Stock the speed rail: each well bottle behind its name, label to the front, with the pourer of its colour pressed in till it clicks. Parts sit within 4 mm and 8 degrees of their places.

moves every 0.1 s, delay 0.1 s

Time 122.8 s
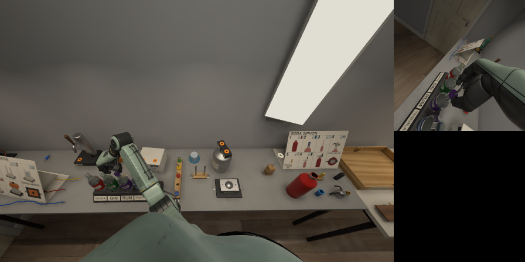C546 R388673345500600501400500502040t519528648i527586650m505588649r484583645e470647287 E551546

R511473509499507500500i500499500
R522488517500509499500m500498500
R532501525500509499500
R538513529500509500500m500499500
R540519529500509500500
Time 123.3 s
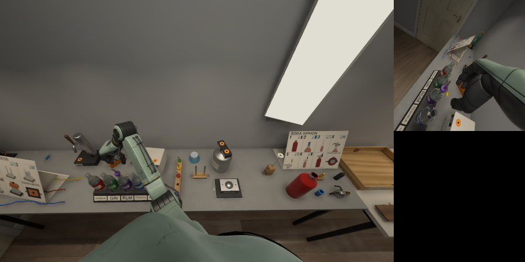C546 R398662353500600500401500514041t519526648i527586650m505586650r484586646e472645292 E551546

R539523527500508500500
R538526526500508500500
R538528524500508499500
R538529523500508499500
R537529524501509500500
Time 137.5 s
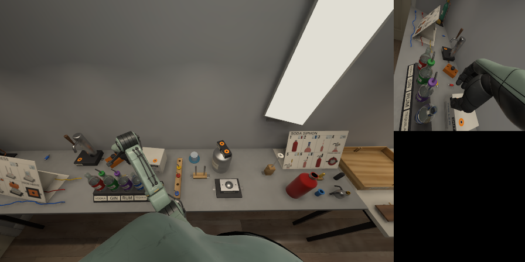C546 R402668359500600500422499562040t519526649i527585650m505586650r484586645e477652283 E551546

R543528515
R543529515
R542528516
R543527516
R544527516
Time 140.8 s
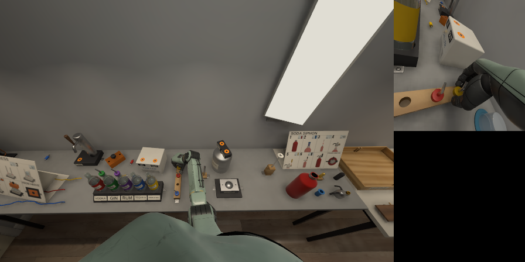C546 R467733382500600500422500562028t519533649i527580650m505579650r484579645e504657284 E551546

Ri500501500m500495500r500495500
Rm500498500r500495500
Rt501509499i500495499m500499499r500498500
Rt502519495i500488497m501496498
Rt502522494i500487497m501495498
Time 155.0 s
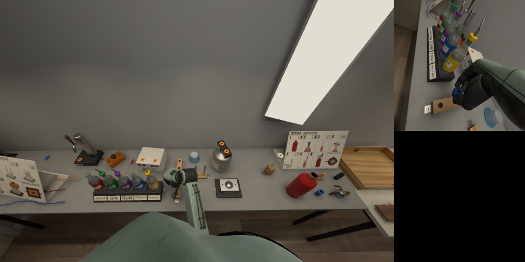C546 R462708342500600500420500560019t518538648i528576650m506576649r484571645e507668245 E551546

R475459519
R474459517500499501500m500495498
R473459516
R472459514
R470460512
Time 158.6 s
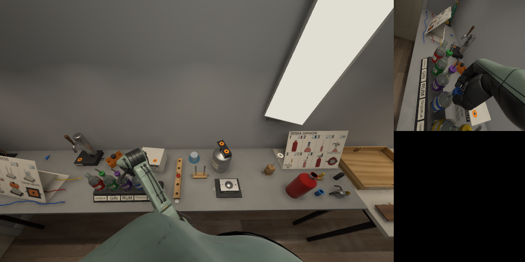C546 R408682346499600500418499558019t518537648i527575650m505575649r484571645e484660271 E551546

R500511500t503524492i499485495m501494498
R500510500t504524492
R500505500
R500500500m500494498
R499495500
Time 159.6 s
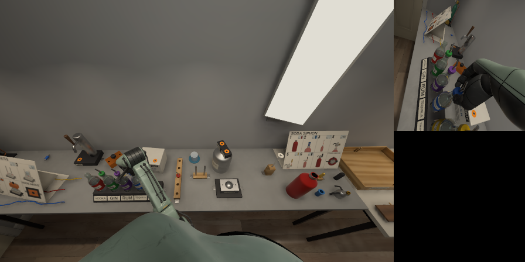C546 R408680345500600500418500558019t518538648i527576650m505575649r484571645e484659271 E551546

Rt503523492m500493497
hold
hold
hold
hold
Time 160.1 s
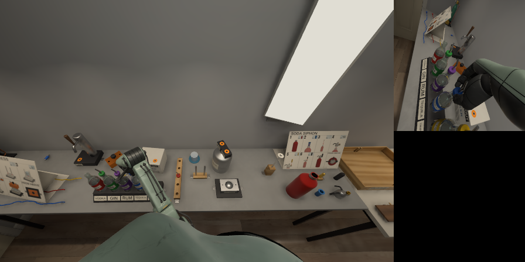C546 R408680345500600500418500558019t518538648i527576650m505576649r484571645e484659271 E551546

R500503500t502515495i500489496m501495498
R500507500t500504499i500497499m500499499
Rt500499500i500501500m500501500
Rr500501500
R500499499t501500500i500501500m500501500r500502500
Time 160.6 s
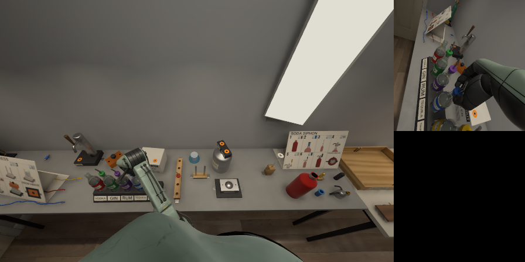C546 R408682346500600500418500558021t518536648i528577650m505576649r484571645e484660271 E551546

R500497500t501500500i500501500m500501500
R500490500t500497500i500504500m500504500r500504500
R500482500t500492500i499507500m500507500r500510500
R500473500t501491500i499507500m500507500r500510500
R501466500r500510500
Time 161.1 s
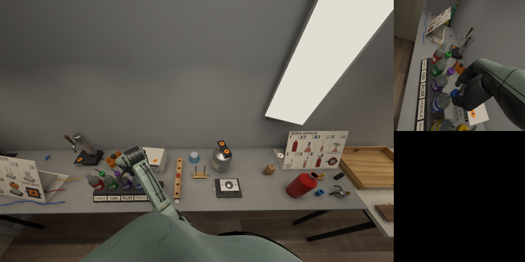C546 R408677345500600500418500558029t518533648i528581650m505581650r484576645e483659272 E551546

R502470502r500506500
R504477507
R511487518500499500500
R518496528
R527507532499499500500
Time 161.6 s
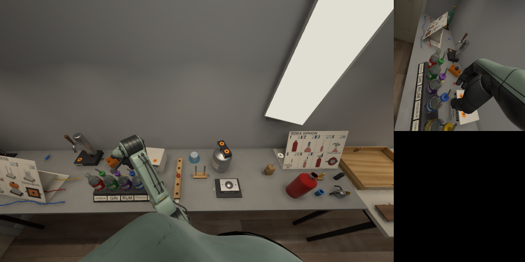C546 R411663350500600501418499557040t519526648i527586650m505585650r484586646e480655279 E551546

R533515531
R536523522
R537529512
R537532506501500499500
R536534503
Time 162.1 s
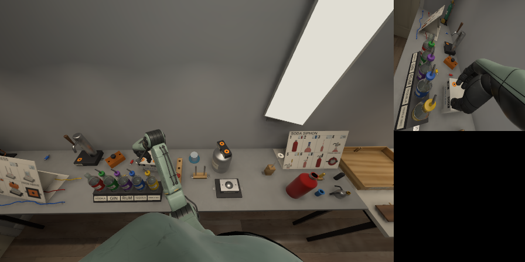C546 R428673363500600499417500556040t519526648i527586650m505585650r484586646e489656282 E551546

R536536503
R536536503
R536535504500501500500
R536534504
R537534504
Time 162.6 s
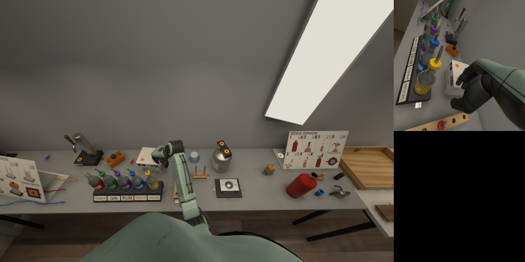C546 R449693365500600500417500556040t519526648i527586650m505585650r484586646e499661273 E551546

R536534503
R530534503
R523534502
R513530501501501500500
R504525500
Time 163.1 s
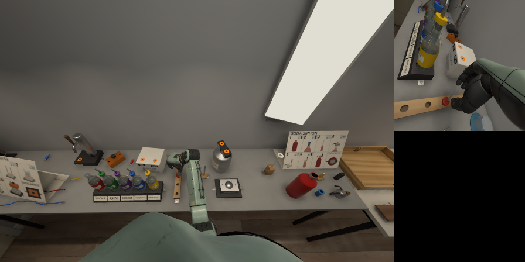C546 R465710367500600500418500557040t519526648i527586650m505585650r484586646e505663269 E551546

R500523500
R499523500500500499500
R500523500
R500522500
R500520500
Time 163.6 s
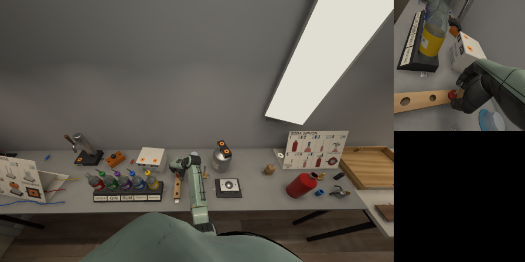C546 R467726367500600500418500557040t519526648i527586650m505585650r484586646e505663269 E551546

R500517500
R500510499
hold
hold
Rm501501501
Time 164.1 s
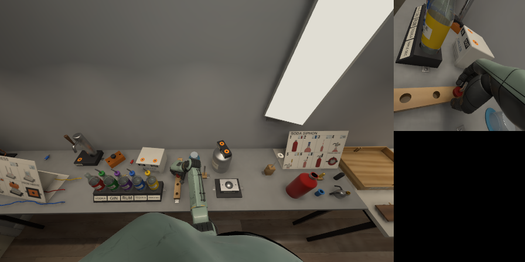C546 R467733367500600500418500557040t519526648i527586650m505585649r484586646e505663269 E551546

hold
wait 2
Rt500503501i500495500m500497500r500496500
Rt500504501i500494500m500495500r500495500
Ri500494500r500495500
Rt500506500i500494500m500495500r500495500
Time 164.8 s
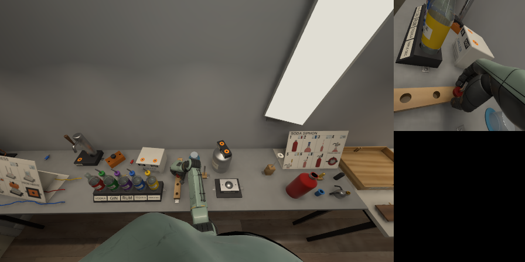C546 R467733367500600500418500557034t519529649i527581650m506582650r484582646e505663269 E551546

Rt500506500i500494500m500495500r500495500
Rt500506500i500498500m500495500r500495500
Rt500505500m500495500r500495500
Rt500500499m500498500r500495500
Rt501511497i500491498m500498499r500495500
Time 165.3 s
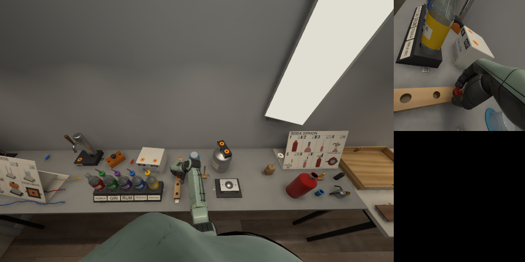C546 R467733367500600500418500557025t519534650i527579651m506576650r484575646e505663269 E551546

R501501500t502521494i500485496m500495498
Rt503529491i500481494m500493497
Rt503525492m500493497
Rt503525491i499482494m500491496r500498500
hold
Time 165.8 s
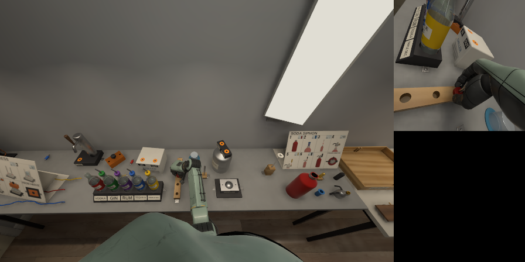C546 R467733367500600500418500557019t519538648i528576650m505576650r484571646e505663269 E551546

hold
R500492500m501491497
R500481500
R496467500t502518495i499486496m501493498
R491459500500499500500
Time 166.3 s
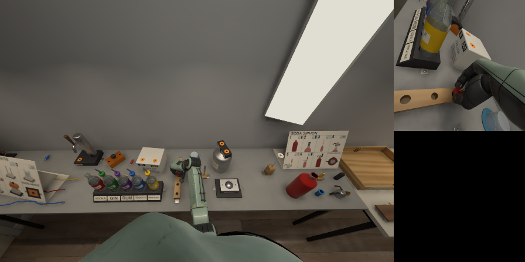C546 R467729367500600500418500557019t519538648i528576650m505576650r484569646e505663268 E551546

R481457501t503521493i499484495m500492497
R472458501t503524492i499483495
R465461501499499500500t504526491i499483494m500491496
R461465501499498500500
R458467501
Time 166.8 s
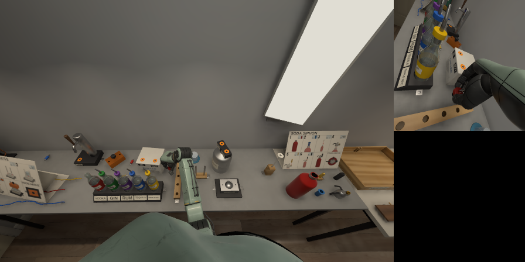C546 R455706367500600500417500556019t518538648i527575651m505576650r484569646e502662271 E551546

R457470500t503523492i499485495m501493497
R455472499500499501500t503518494i499488496m501494498
R454474499
R454476499
R453477498500499500500
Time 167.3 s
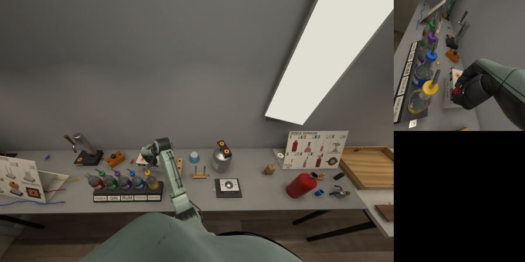C546 R428689367500600500416500555019t519537648i527576650m505576650r484569646e491658280 E551546

R453478497
R453477496
R454476495t502518495
R454476495t502519494i500486496
R454477494t502518495i500487496
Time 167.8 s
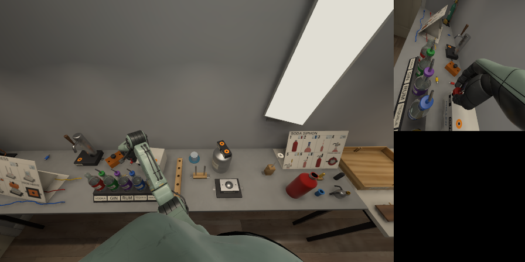C546 R402676365501600500416501554019t518537648i527576650m505576650r484569646e477650287 E551546

R454477492t503519494
R454478490t503522493i499485495m500493497
R453479488t503524492i499484495m500492497
R453482486t503522493i499485495
R453486483t503524492i499484495
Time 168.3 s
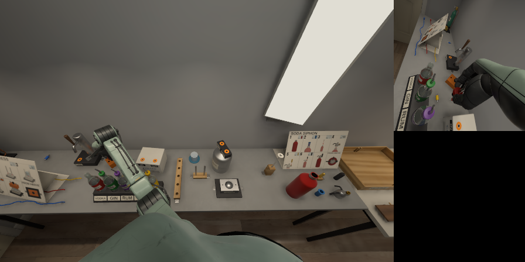C546 R379665361501600500416501554019t518538648i528575650m505576650r484569646e461639291 E551546

R453491480t504525491i499483494
R454496478
R456505476m501491496
R461513477
R472521482
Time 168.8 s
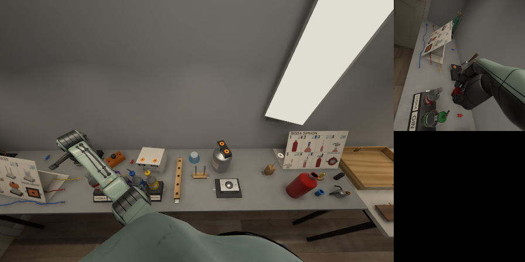C546 R350663349501600499416501554018t519538648i528575650m505576650r484569646e445629288 E551546

R485527490
R495526496
R500520500
R501512501t503522493i498485495m500492497
R501504500500501501500t503517495i498488496m500494498
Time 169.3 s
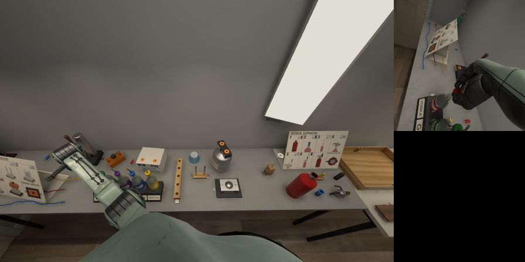C546 R344675345501600500416501554018t519538648i528575650m506576650r484569646e442628284 E551546

hold
hold
hold
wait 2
R500501499
R500504499
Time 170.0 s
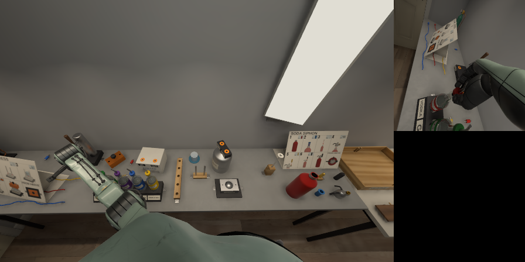C546 R344675345500600500416500555019t519537648i527576650m505576650r484569646e442629284 E551546

R500508499
R500511500
R500508500
hold
hold
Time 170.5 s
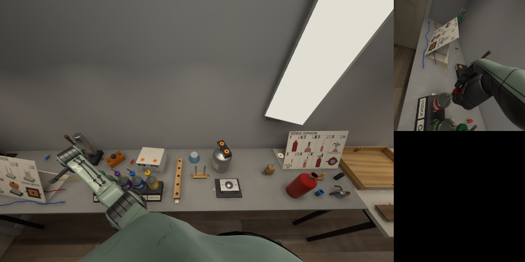C546 R344679345500600500416500555019t519537648i527576650m505576650r484569646e443629284 E551546

hold
hold
R500505500
R500510500t501518495
R500512500
R500510500
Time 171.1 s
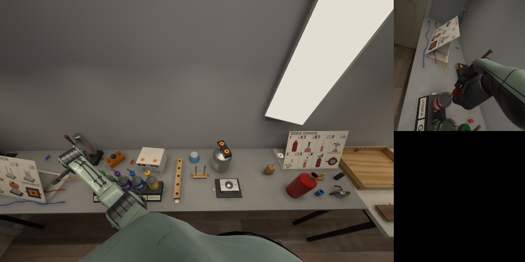C546 R344681345500600500416500555019t519537648i527576650m505576650r484569646e443629284 E551546

R502511499t503521494i500486496m500493498
R501512500t503523492i500485495m501493497
Rt503526491i500484495m501492497
R501511500
R501506500
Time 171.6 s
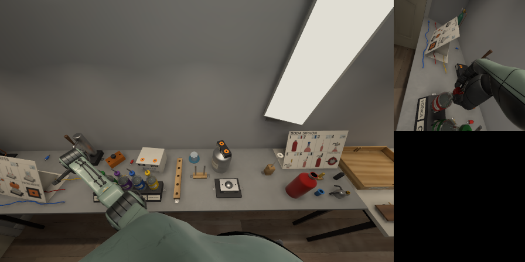C546 R343682345499600500416499555018t518538648i528575650m506576649r484569646e442629285 E551546

R501501499
R501496500
R500492500
R500492500t503522493i498485495
Rt504524492i498484495
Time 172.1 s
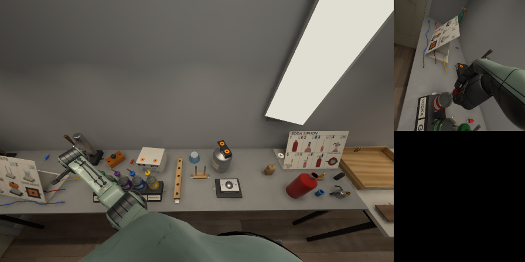C546 R344681344500600500416500555019t518538648i528575650m506576650r484569646e444629283 E551546

Rt504525491i498483494m500491496
hold
hold
hold
hold
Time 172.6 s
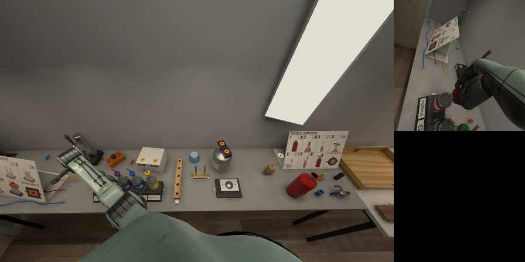C546 R344680344500600500416500555019t518538648i527575650m505576650r484569646e443629284 E551546

hold
R501502500t502515496i500490497m501495498
R500506500t500503500i500498500m500499500
Rt500499500i500501500m500501500r500501500
hold
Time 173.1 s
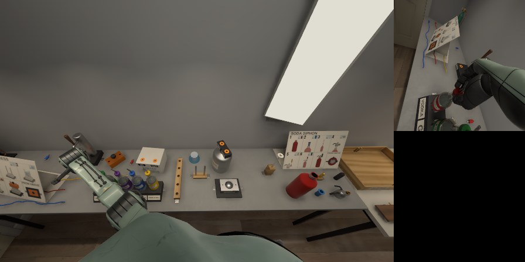C546 R344681345500600500416500555021t518536649i527576651m505576650r484569646e443629284 E551546

R501500499t500500499i500501499m500501499r500502500
R501498499t500500499i500501500m500501500r500502500
R500490500t500497500i500504500m500504500r500505500
R500480500t501493500i500508500m500507500r500510500
R500469500t501489500i500510499m500510500r500513500
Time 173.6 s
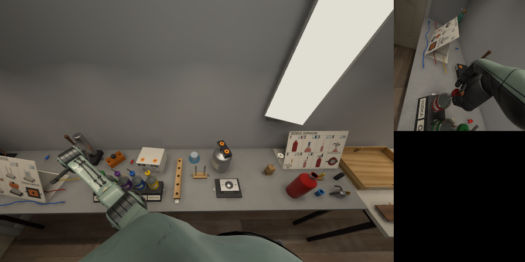C546 R344678345500600500416500555027t518534648i527579651m505580650r484573646e443629284 E551546

R500462499t501489500i500510499m500511500r500516500
R500463495t501490500i500510500m500511500r500515500
R499469488m500506500
R499477475
R500483462i500501500
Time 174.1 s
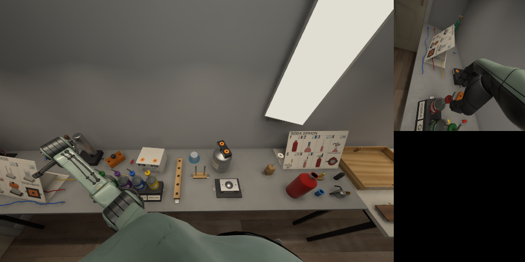C546 R343660341499600500416499555055t519520648i527594650m505594650r484594646e441627284 E551546

R501485457
R501484459
R501489469
R501494480
R501498490
